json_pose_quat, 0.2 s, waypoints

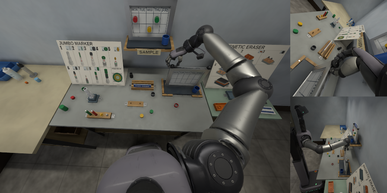R 535 -274 1006, -1 -1 -100, 35 94 -1, 27, tips 12 19 104, 20 58 106, 5 60 105, -8 34 55. Base. Head -12 59. Camera 117 -17 1410, 50 -10 -86, -20 -98 0
{"arm": {"position": [0.535, -0.274, 1.006], "rotation": [0.003, -0.177, -0.984, 0.006], "gripper": 0.027, "thumb": [0.012, 0.019, 0.104], "index": [0.020, 0.058, 0.106], "middle": [0.005, 0.060, 0.105], "ring": [-0.008, 0.034, 0.055]}, "base": [0.000, 0.000, 0.000], "head": [-0.206, 1.028]}

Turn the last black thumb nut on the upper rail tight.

{"arm": {"position": [0.535, -0.272, 1.007], "rotation": [0.000, 0.077, -0.997, 0.000], "gripper": 0.019, "thumb": [0.013, 0.023, 0.104], "index": [0.020, 0.054, 0.105], "middle": [0.005, 0.055, 0.105]}}
